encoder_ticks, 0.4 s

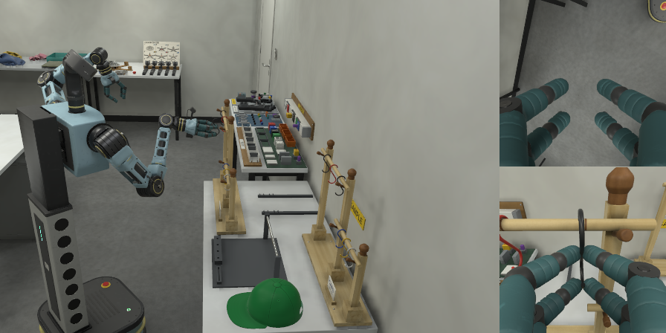R joints 29 5 -25 118 131 89 -52, 571 -247 387, 79 -59 -17, -60 -80 1, 0, tips 19 -9 130, 19 7 131, -19 8 131, -19 -8 131. L joints 145 75 -100 124 113 -101 39, 373 270 453, 34 -8 -94, -92 21 -34, 25, tips 18 21 131, 19 -21 131, -19 -21 131, -19 20 131. Torso joints 703. Base. Camera -606 -1681 1060, 64 65 -42, 73 -69 5
2374,2100,1762,3394,3536,3063,1456,0,19,-9,130,19,7,131,-19,8,131,-19,-8,131,3693,2906,905,3459,3337,900,2493,25,18,21,131,19,-21,131,-19,-21,131,-19,20,131,703,0,0,2048

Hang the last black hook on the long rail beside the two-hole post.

2378,2101,1770,3378,3534,3056,1468,0,19,-4,128,19,-1,127,-19,-1,127,-19,0,127,3693,2905,905,3459,3337,900,2493,26,18,20,131,19,-21,131,-19,-21,131,-19,20,131,703,0,0,2048
